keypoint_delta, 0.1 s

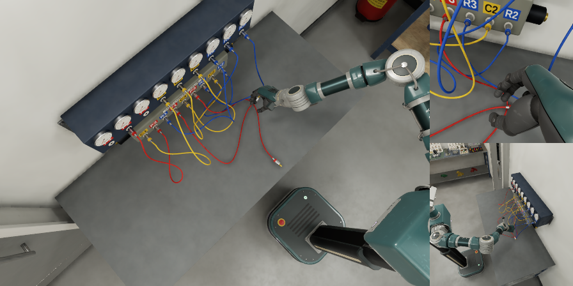R 171 1168 426, -29 93 -24, -49 7 87, 26, tips 15 27 125, 24 67 125, 7 68 125, -10 41 67, -22 39 59. Base. Camera 1322, 0 97 22, 100 0 0

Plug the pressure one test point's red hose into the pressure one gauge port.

R476522495541514528531509510t500500500i500499500m500500500r500500500l501500499 B500500500
